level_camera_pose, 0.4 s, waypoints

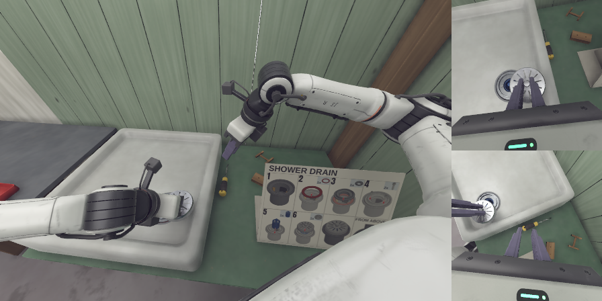R 13 335 362, -31 92 24, 61 0 79, 26. L -160 445 252, 7 84 53, 99 -1 -12, 17. Base. Head -25 42. Camera 623, 0 67 74, 100 0 0
R503584341469592524561500579026 L460611313507584553599499488017 B500500500 E500500

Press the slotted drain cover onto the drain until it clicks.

L443614312505586551599500490000 E501500
